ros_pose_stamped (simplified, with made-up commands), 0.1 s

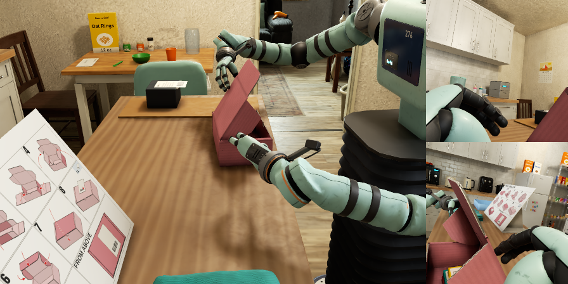R 482 -211 1009, -34 57 -75, 64 72 27, 69, tips 13 -1 104, 18 81 106, 3 80 106. L 489 143 981, -4 -92 -38, -84 24 -48, 21, tips 12 -22 105, 18 -57 105, 4 -56 105. Base. Camera 608 932 1363, -5 -90 -42, -100 6 -2
right_pose: {position: {x: 0.4825, y: -0.2111, z: 1.0087}, orientation: {x: -0.287, y: -0.890, z: -0.236, w: 0.265}}
right_gripper: {position: 0.0688}
right_thumb: {thumb_x: 0.0126, thumb_y: -0.0008, thumb_z: 0.1045}
right_index: {index_x: 0.0178, index_y: 0.0810, index_z: 0.1059}
right_middle: {middle_x: 0.0032, middle_y: 0.0800, middle_z: 0.1057}
left_pose: {position: {x: 0.4893, y: 0.1428, z: 0.9812}, orientation: {x: 0.388, y: -0.734, z: 0.479, w: 0.284}}
left_gripper: {position: 0.0213}
left_thumb: {thumb_x: 0.0123, thumb_y: -0.0225, thumb_z: 0.1045}
left_index: {index_x: 0.0180, index_y: -0.0565, index_z: 0.1054}
left_middle: {middle_x: 0.0039, middle_y: -0.0561, middle_z: 0.1050}
base: {forward: 0.0000, left: 0.0000, turn_left: 0.000}

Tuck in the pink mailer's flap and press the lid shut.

right_pose: {position: {x: 0.4780, y: -0.2329, z: 1.0252}, orientation: {x: -0.283, y: -0.891, z: -0.235, w: 0.267}}
right_gripper: {position: 0.0685}
right_thumb: {thumb_x: 0.0128, thumb_y: -0.0009, thumb_z: 0.1044}
right_index: {index_x: 0.0178, index_y: 0.0804, index_z: 0.1061}
right_middle: {middle_x: 0.0032, middle_y: 0.0794, middle_z: 0.1056}
left_pose: {position: {x: 0.4889, y: 0.1422, z: 0.9815}, orientation: {x: 0.388, y: -0.734, z: 0.479, w: 0.284}}
left_gripper: {position: 0.0209}
left_thumb: {thumb_x: 0.0121, thumb_y: -0.0230, thumb_z: 0.1038}
left_index: {index_x: 0.0180, index_y: -0.0560, index_z: 0.1055}
left_middle: {middle_x: 0.0039, middle_y: -0.0560, middle_z: 0.1050}
base: {forward: 0.0001, left: -0.0001, turn_left: 0.000}
